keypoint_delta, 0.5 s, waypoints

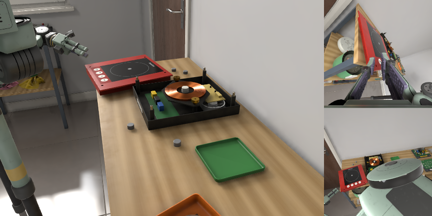R -375 363 1168, 87 24 -43, -4 -84 -54, 16. Base. Camera 441, -2 50 87, 100 3 0

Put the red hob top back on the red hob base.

R504570495509452486511440523 B500500500
